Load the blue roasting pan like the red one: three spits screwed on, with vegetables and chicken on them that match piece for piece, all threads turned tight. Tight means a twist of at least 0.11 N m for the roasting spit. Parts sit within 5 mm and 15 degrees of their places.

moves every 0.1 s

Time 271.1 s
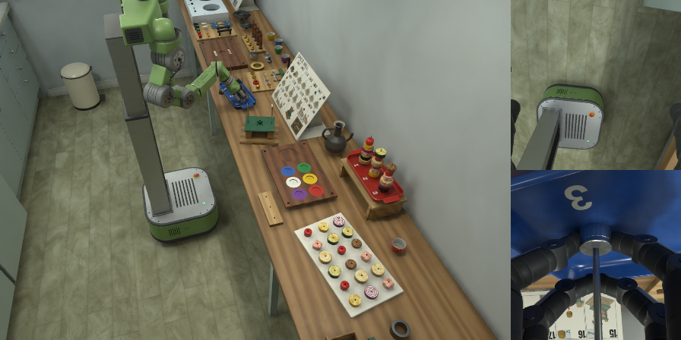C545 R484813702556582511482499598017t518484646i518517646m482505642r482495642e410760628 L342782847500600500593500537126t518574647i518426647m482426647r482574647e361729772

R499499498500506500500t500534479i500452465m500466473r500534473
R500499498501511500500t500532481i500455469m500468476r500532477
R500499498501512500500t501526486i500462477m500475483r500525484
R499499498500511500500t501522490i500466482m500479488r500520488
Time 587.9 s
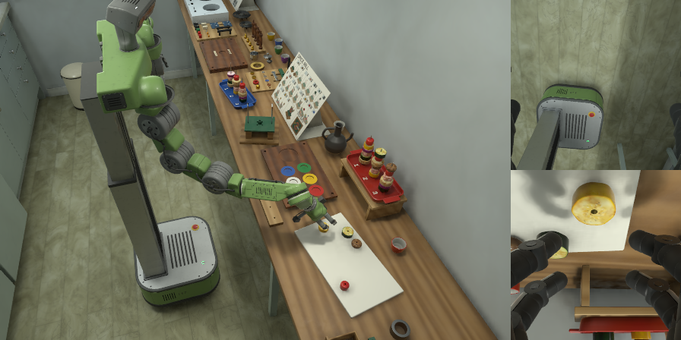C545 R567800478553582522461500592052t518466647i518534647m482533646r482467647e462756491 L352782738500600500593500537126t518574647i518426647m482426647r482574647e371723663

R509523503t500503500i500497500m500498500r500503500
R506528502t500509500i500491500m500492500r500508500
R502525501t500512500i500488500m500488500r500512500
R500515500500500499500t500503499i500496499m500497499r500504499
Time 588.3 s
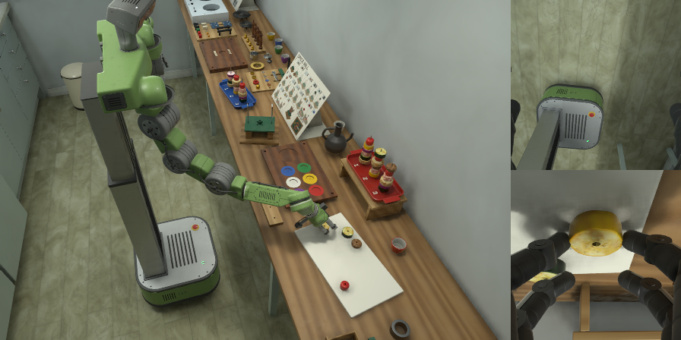C545 R569811479552582522461500592039t518474647i518528647m482527646r482474647e464757491 L352782738500600500593500537126t518574647i518426647m482426647r482574647e371723663

R499505499t500504499i500493498m500495499r500506499
R499501499t500503499i500494498m500498499r500502499
Rt500505499i500494499m500497500r500503499
Rm500498500
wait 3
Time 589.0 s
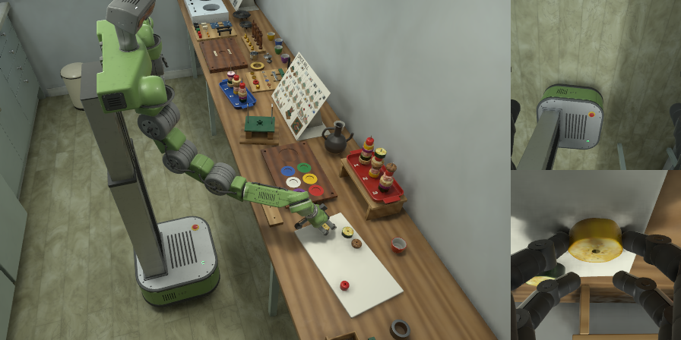C545 R569812479553582522461500592037t518474647i518527647m482522645r482479645e464758491 L352782738500600500593500537126t518574647i518426647m482426647r482574647e371723663

hold
R499501500
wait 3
R499488500
R497474503t500505499i500493499m500499500r500501500
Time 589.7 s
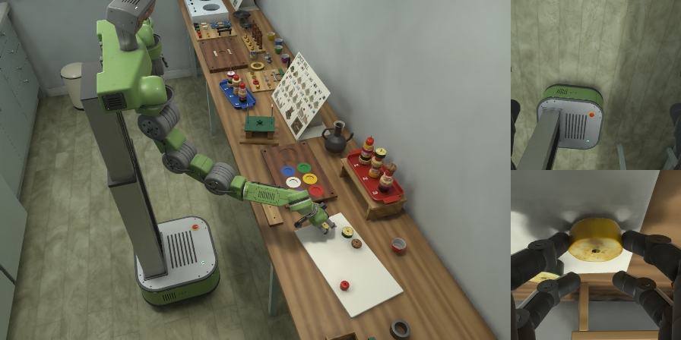C545 R569809479553582522461500592037t518474647i518527647m482522645r482479645e463758491 L352782738500600500593500537126t518574647i518426647m482426647r482574647e371723663

R491463516r500502500
R482461532r500501500
R476463543r500501500
R473465550i500492498m500499500r500501500
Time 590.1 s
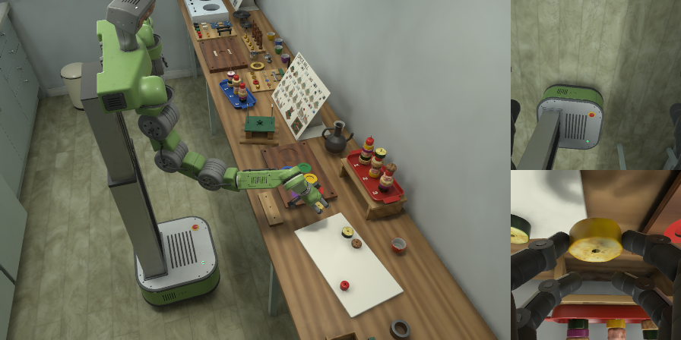C545 R561793494553582522461501592037t518474647i518527647m482521645r482480645e456759498 L352782738500600500593500537126t518574647i518426647m482426647r482574647e371723663

R472468552
R472469551501499501500
R472469551t500506499
R473468551
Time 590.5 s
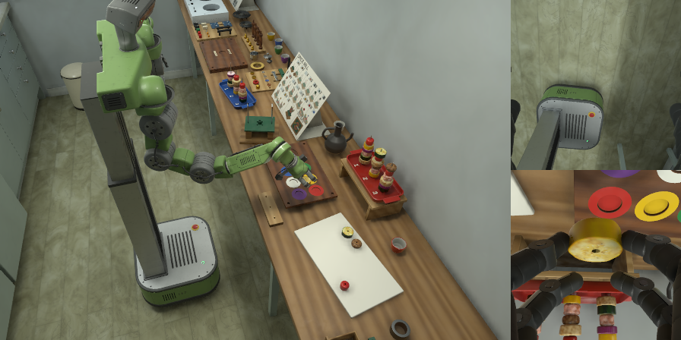C545 R551781514553582522461501592037t518474647i518527647m482520645r482481645e447759506 L352782738500600500593500537126t518574647i518426647m482426647r482574647e371723663

R472468551
R472468552
R472468552
R472469551501499500500
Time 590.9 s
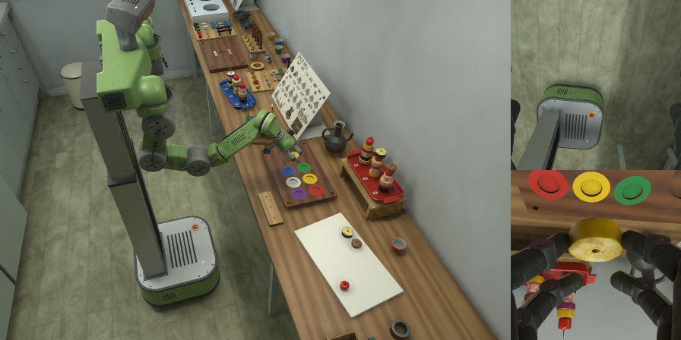C545 R538765540553582522461501592037t518474647i518527647m482520645r482481645e441755513 L352782738500600500593500537126t518574647i518426647m482426647r482574647e371723663

R473469549
R475471546
R480478536500499501500
R487485523
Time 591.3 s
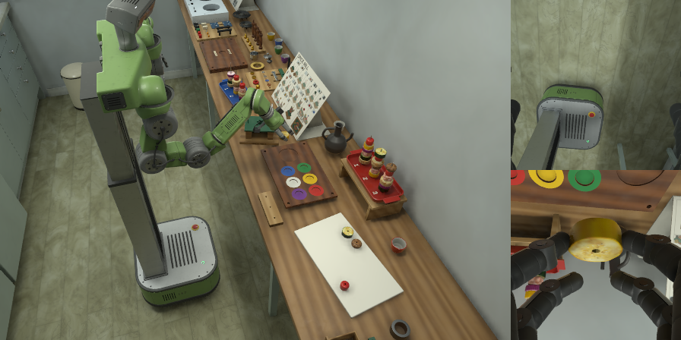C545 R529755558553582522460501592037t518474647i518527647m482520645r482481645e439750520 L352782738500600500593500537126t518574647i518426647m482426647r482574647e371723663

R493492511t500505498i500493498m500501500r500499500
R497497503501499500500t500504498i500494498m500502500
Rt500504499i500494499
hold
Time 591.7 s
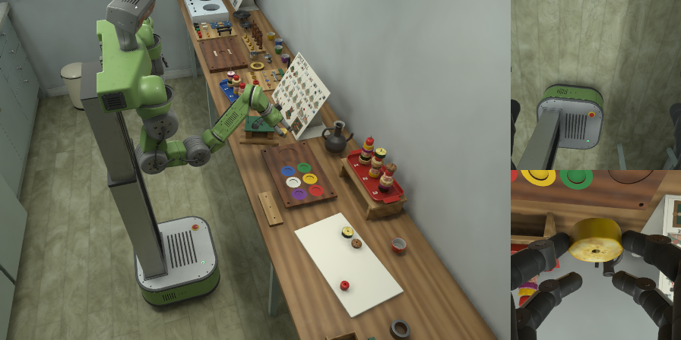C545 R528754560553582523459500591037t518474647i518527647m482522645r482480645e439749521 L352782738500600500593500537126t518574647i518426647m482426647r482574647e371723663

hold
hold
B500501500
B500505500
B500511500
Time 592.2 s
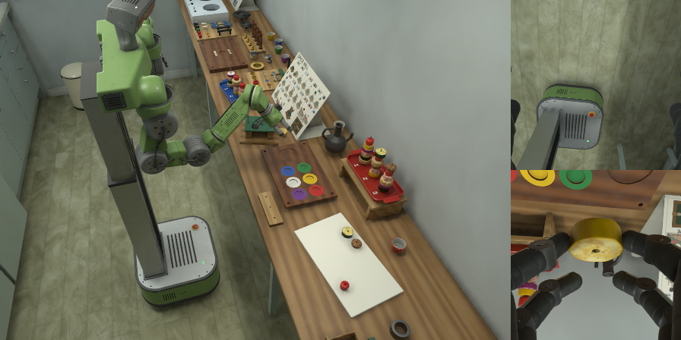C545 R528754560552582523459500591037t518474647i518527647m482522645r482480645e439749521 L352781739500600500593500537126t518574647i518426647m482426647r482574647e371723664

R499499500 B500517499
B500523499
B500529500
B500534500
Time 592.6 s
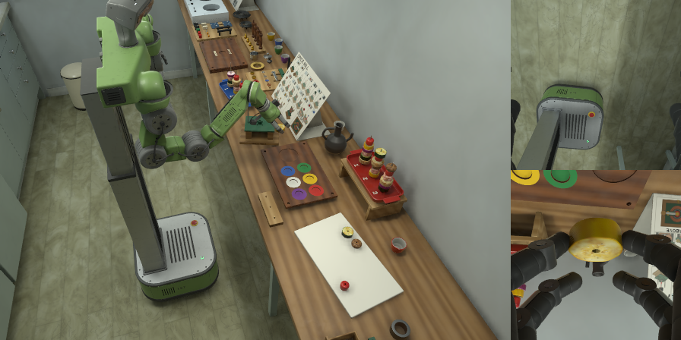C545 R525754569552582523459500591037t518474647i518527647m482522645r482480645e436749530 L349781748500600500593500537126t518574647i518426647m482426647r482574647e368723673

B501538499
B501542499
B500546499
B500550499
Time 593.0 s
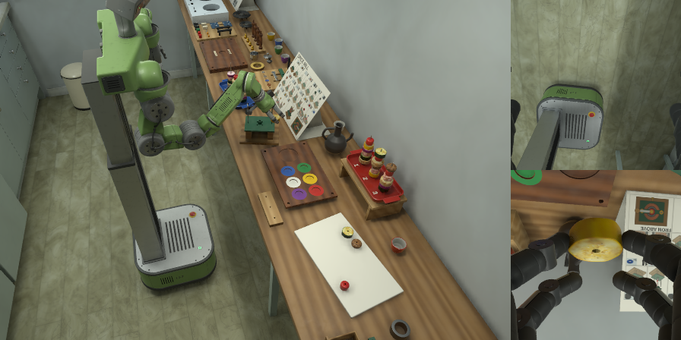C545 R521754584553582523459500591037t518474647i518527647m482522645r482480645e431749548 L346782763500600500593500536126t518574647i518426647m482426647r482574647e364723691

B500552499
B501555499
B501557499
B500559499
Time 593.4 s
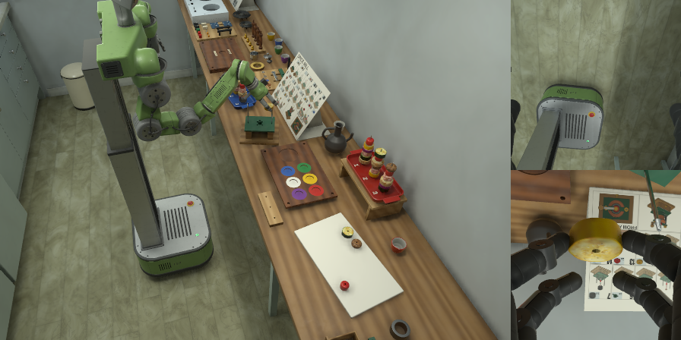C545 R514754609553582523460500592037t518474647i518527647m482522645r482480645e425749570 L339782789500600500593500536126t518574647i518426647m482426647r482574647e358723714

B500560499
B501560499
B501560499
B500558499
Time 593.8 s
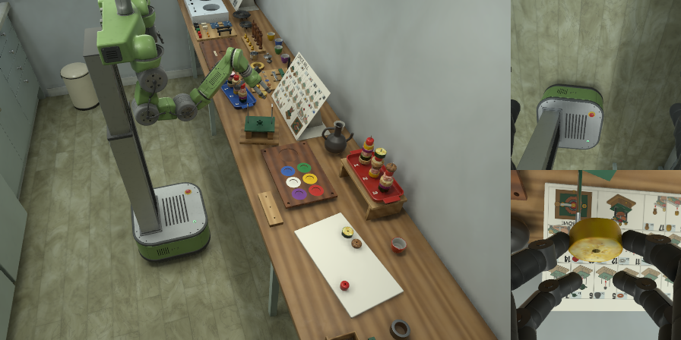C545 R508754631553582523460500592037t518474647i518527647m482522645r482480645e418749596 L334782811500600500593500536126t518574647i518426647m482426647r482574647e351723739

B500557499
B500555499
B500552499
B501549499
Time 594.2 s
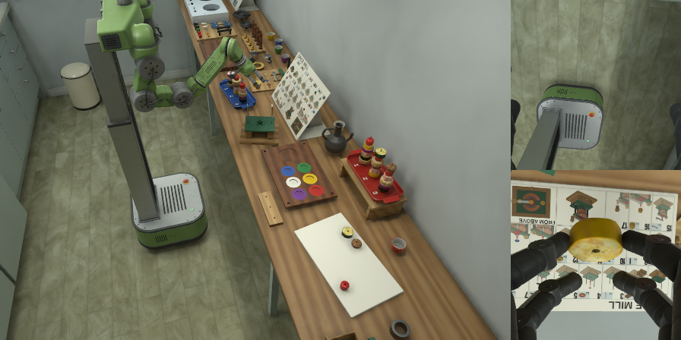C545 R502754654553582522460500592037t518474647i518527647m482522645r482480645e412749618 L328782835500600500593500535126t518574647i518426647m482426647r482574647e346723762

B501546499
B500542499
B500538499
B500533500
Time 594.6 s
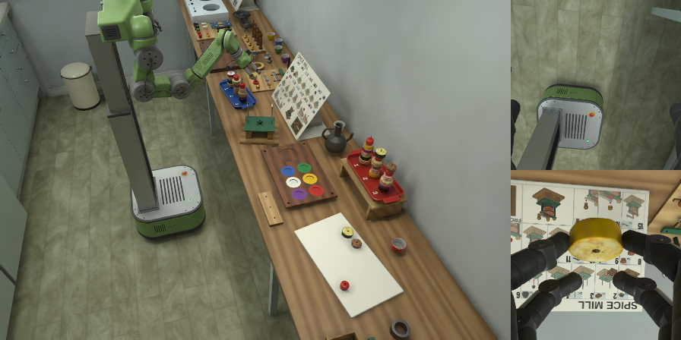C545 R497754673553582522461500592037t518474647i518527647m482522645r482480645e407749636 L324782854500600500594500535126t518574647i518426647m482426647r482574647e341723780

B500527500
B500521500
B500516499
B500511499
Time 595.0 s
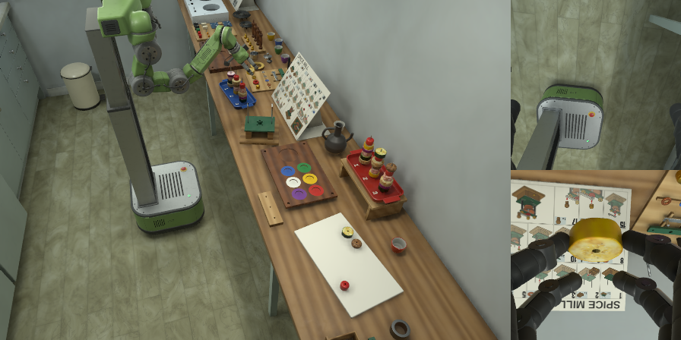C545 R494754684553582522461500592037t518474647i518527647m482522645r482480645e404749646 L321782865500600500594500535126t518574647i518426647m482426647r482574647e339723789

hold
hold
hold
hold
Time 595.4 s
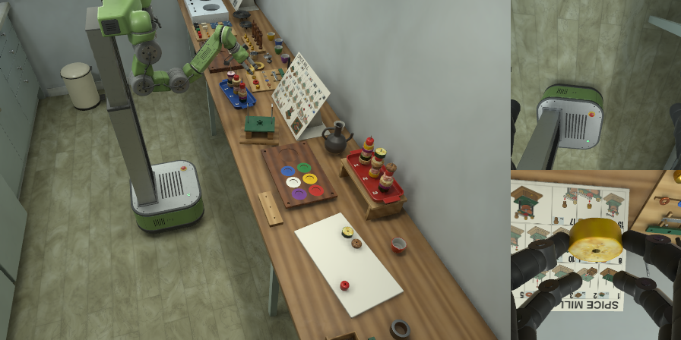C545 R494754684553582522461500592037t518474647i518527647m482522645r482480645e404749647 L321782866500600500594500535126t518574647i518426647m482426647r482574647e339723791

hold
hold
hold
hold
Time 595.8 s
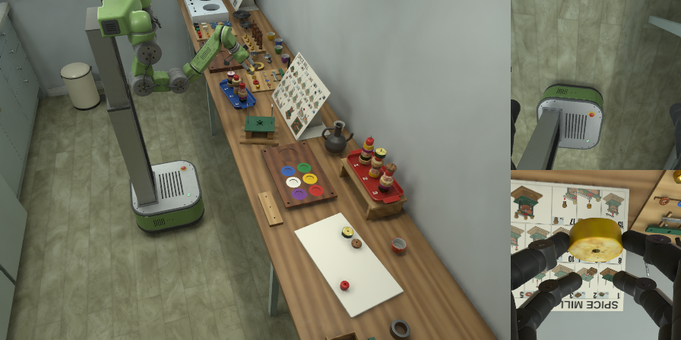C545 R493754685553582522461500592037t518474647i518527647m482522645r482480645e404749647 L321782866500600500594500535126t518574647i518426647m482426647r482574647e338723791

hold
hold
R494502509e500506505 Le500500500
R487505522e497508509
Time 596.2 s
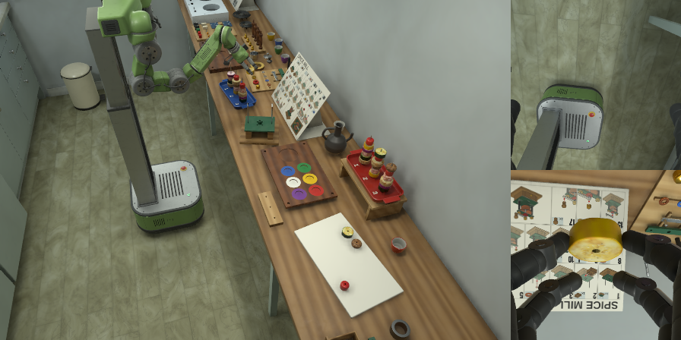C545 R493754686553582522461500592037t518474647i518527647m482522645r482480645e404750648 L321781866500600500594500535126t518574647i518426647m482426647r482574647e339723791

R480508536e492506512
R475511546e491506514 Le500499501
R472512551
R471513552
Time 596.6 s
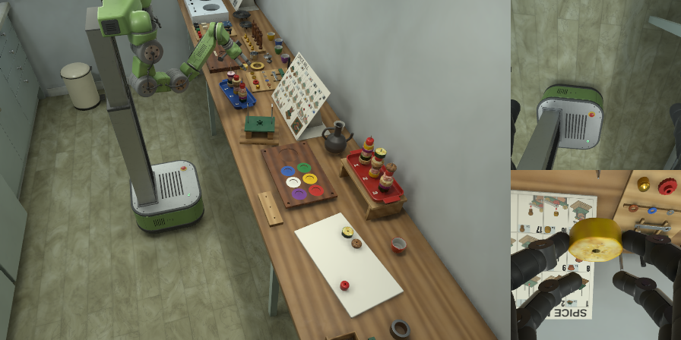C545 R483759705553582522461501592037t518474647i518527647m482522645r482480645e401753653 L321782866500600500594500535126t518574647i518426647m482426647r482574647e338723791

R471514553
R472513552
R472513551
R474513547
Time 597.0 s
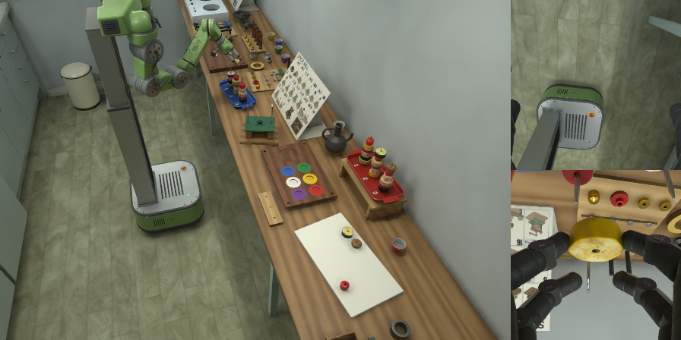C545 R472765729553582522461501592037t518474647i518527647m482522645r482480645e398753662 L321782866500600500594500535126t518574647i518426647m482426647r482574647e339723791

R479510536501499500500
R486507523
R493504511
hold
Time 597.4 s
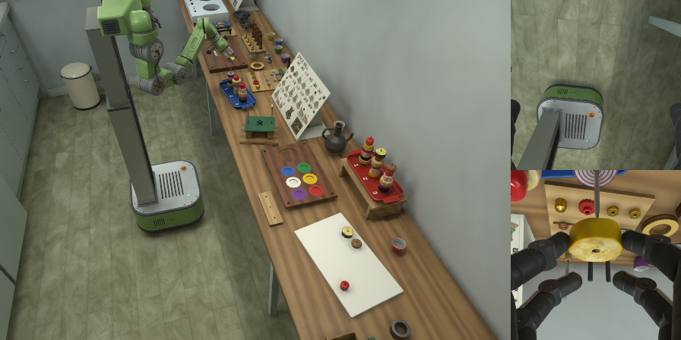C545 R465769741553582522461501592037t518474647i518527647m482522645r482480645e397753668 L321782866500600500594500535126t518574647i518426647m482426647r482574647e339723791

hold
hold
R499499498
hold
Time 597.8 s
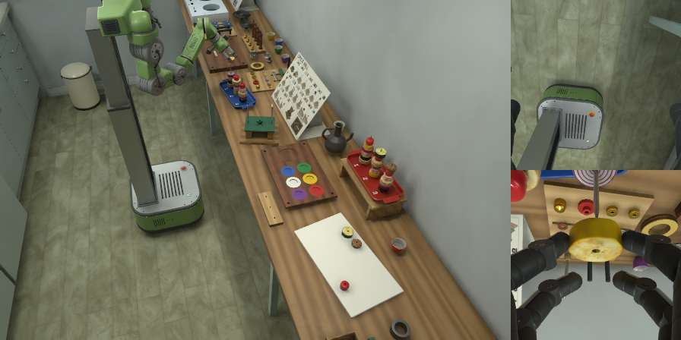C545 R465769741553582523460500592037t518474647i518527647m482522645r482480645e397753668 L321782866500600500594500535126t518574647i518426647m482426647r482574647e339723791

R499502499
R500506499
R500509499
R500511498
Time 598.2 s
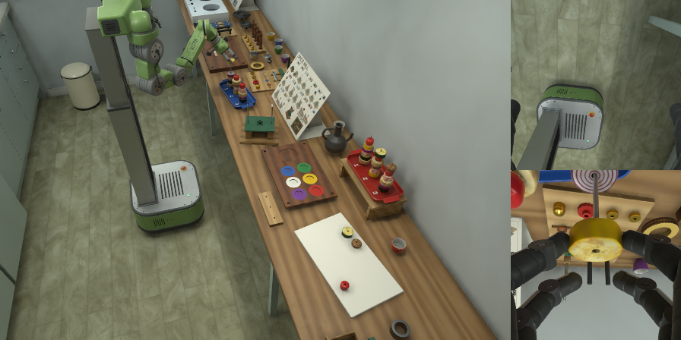C545 R466772741553582523460500592037t518474647i518527647m482522645r482480645e397754667 L321782866500600500594500535126t518574647i518426647m482426647r482574647e339723791

R499512499
R499516499
R499522499
R500528499t500503499i500496499m500498500r500502500
